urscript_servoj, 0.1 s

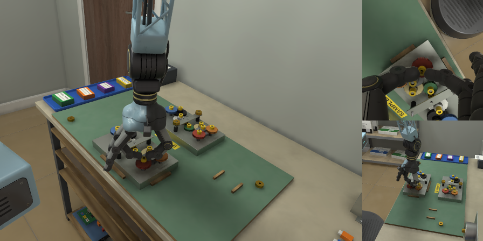R joints 23 40 23 132 -56 24 -82, 501 -37 83, -7 -7 -99, -67 74 0, 7, tips 0 -17 158, 30 95 177, 0 13 159, -30 95 176. Torso joints 556. Camera 47 -420 596, 72 44 -54, 57 -82 10
servoj([0.4023, 0.7055, 0.4100, 2.3099, -0.9728, 0.4112, -1.4342])
rq_move(243)
set_thumb([0.000, -0.017, 0.158])
set_index([0.030, 0.095, 0.177])
set_middle([0.000, 0.013, 0.159])
set_ring([-0.030, 0.095, 0.176])
set_torso([0.556])

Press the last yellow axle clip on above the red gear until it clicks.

servoj([0.3959, 0.7102, 0.4026, 2.3093, -0.9786, 0.4062, -1.4273])
rq_move(255)
set_thumb([0.000, -0.012, 0.155])
set_index([0.030, 0.096, 0.176])
set_middle([0.000, 0.005, 0.156])
set_ring([-0.030, 0.096, 0.176])
